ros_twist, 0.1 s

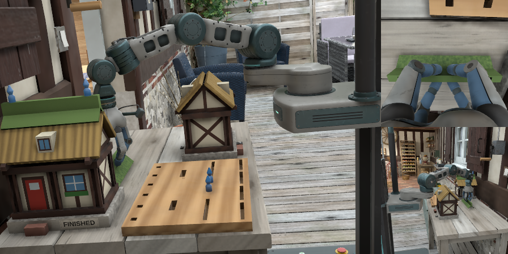R 673 181 54, 1 0 -100, 72 69 1, 24, tips 0 -21 157, 20 0 157, 0 22 157, -21 0 157. Base. Camera 337 1417 460, 8 -96 -25, -99 -5 -10

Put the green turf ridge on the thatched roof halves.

twist: {linear: {x: 0.000, y: 0.000, z: 0.036}, angular: {x: 0.00, y: 0.00, z: 0.00}}
gripper: {position: 0.008}
thumb: {thumb_x: 0.000, thumb_y: 0.000, thumb_z: 0.000}
index: {index_x: 0.000, index_y: 0.000, index_z: 0.000}
middle: {middle_x: 0.000, middle_y: 0.000, middle_z: 0.000}
ring: {ring_x: 0.000, ring_y: 0.000, ring_z: 0.000}
cmd_vel: {linear: {x: 0.000, y: 0.000}, angular: {z: 0.00}}
